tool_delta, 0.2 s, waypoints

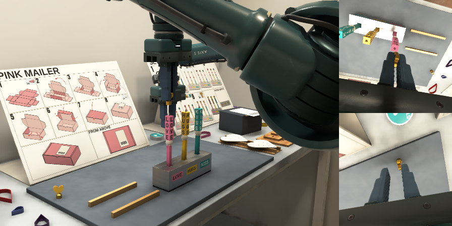R -3 293 1148, 0 100 0, 75 0 66, 21. L -1 141 813, 0 100 -1, -64 -1 -77, 6. Base. Camera 370, 0 22 98, 100 -1 0

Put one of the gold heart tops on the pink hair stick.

R500500500500500500500 L501500501501500501494 B500500500
